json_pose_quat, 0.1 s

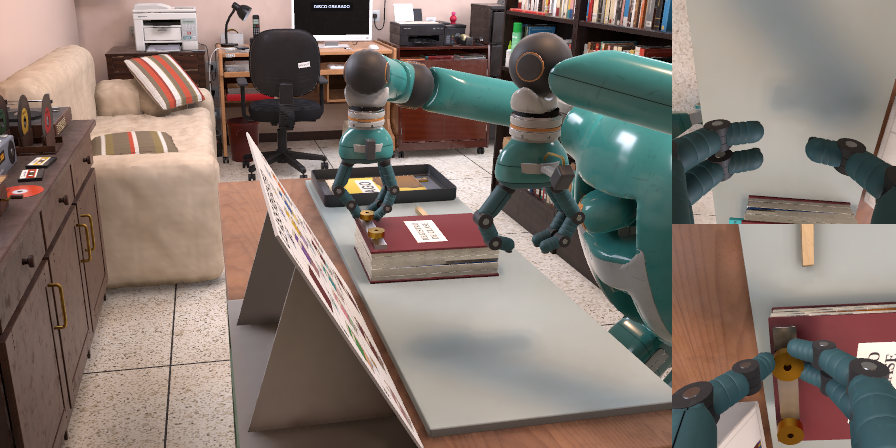R 569 -82 95, -1 -1 -100, -99 13 0, 12, tips 0 -15 144, 12 11 144, -12 18 146. L 470 268 146, -1 1 -100, 100 -10 -1, 30, tips 0 24 129, 12 -23 131, -12 -23 130. Base. Camera 932 1011 488, -26 -90 -34, -96 27 0
{"right": {"position": [0.569, -0.082, 0.095], "rotation": [0.005, 0.661, -0.751, 0.001], "gripper": 0.012, "thumb": [0.000, -0.015, 0.144], "index": [0.012, 0.011, 0.144], "middle": [-0.012, 0.018, 0.146]}, "left": {"position": [0.470, 0.268, 0.146], "rotation": [0.006, -0.740, -0.672, -0.001], "gripper": 0.030, "thumb": [0.000, 0.024, 0.129], "index": [0.012, -0.023, 0.131], "middle": [-0.012, -0.023, 0.130]}, "base": [0.000, 0.000, 0.000]}

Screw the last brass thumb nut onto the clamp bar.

{"right": {"position": [0.569, -0.081, 0.096], "rotation": [0.001, 0.460, -0.888, 0.005], "gripper": 0.000, "thumb": [0.000, 0.009, 0.132], "index": [0.012, 0.000, 0.139], "middle": [-0.012, -0.006, 0.136]}, "left": {"position": [0.469, 0.268, 0.146], "middle": [-0.012, -0.022, 0.130]}}
